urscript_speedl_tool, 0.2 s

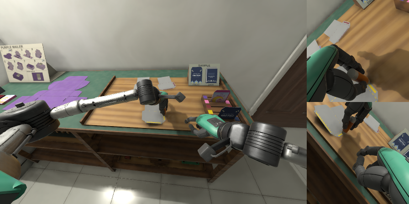R 140 390 228, -6 99 15, -27 -16 95, 0, tips 33 78 95, 29 110 121, 6 40 64, -10 37 59, -22 37 55. L 22 394 371, 8 100 2, -29 4 -96, 12, tips 16 -32 124, 21 -59 127, 4 -58 126, -16 -137 106, -20 -37 55. Base. Head 18 29. Camera 1203, -5 67 74, 100 7 0

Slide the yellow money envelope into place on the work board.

speedl(in_tool([0.000, 0.000, 0.000, 0.00, 0.00, 0.00]), a=5) # right
rq_move(255) # right
set_thumb([0.000, 0.000, 0.000]) # right
set_index([0.000, 0.000, 0.000]) # right
set_middle([0.000, 0.000, 0.000]) # right
set_ring([0.000, 0.000, 0.000]) # right
set_little([0.000, 0.000, 0.000]) # right
speedl(in_tool([0.008, 0.017, 0.000, 0.01, -0.02, 0.13]), a=5) # left
rq_move(255) # left
set_thumb([0.000, 0.000, 0.000]) # left
set_index([0.000, 0.000, 0.000]) # left
set_middle([0.000, 0.000, 0.000]) # left
set_ring([0.000, 0.000, 0.000]) # left
set_little([0.000, 0.000, 0.000]) # left
set_base([0.000, 0.000, 0.00])
set_head([0.00, 0.00])
